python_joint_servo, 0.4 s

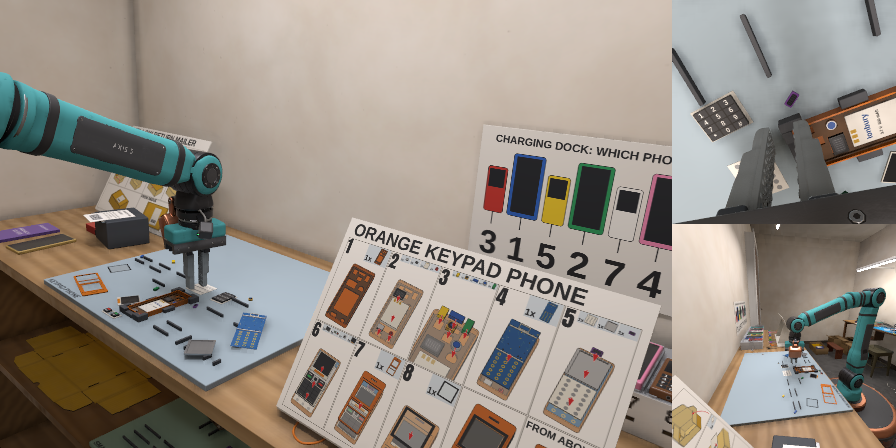R joints -6 -9 119 0 70 -71, 541 53 60, 0 0 -100, -98 22 0, 16. Base. Camera -113 -776 496, 77 57 -28, 61 -79 5
arm.servo_j([-0.108, -0.155, 2.083, 0.004, 1.215, -1.246])
arm.gripper.move(0.016)
base.move(0.000, 0.000, 0.000)

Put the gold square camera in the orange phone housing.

arm.servo_j([0.016, -0.024, 1.963, -0.003, 1.201, -0.858])
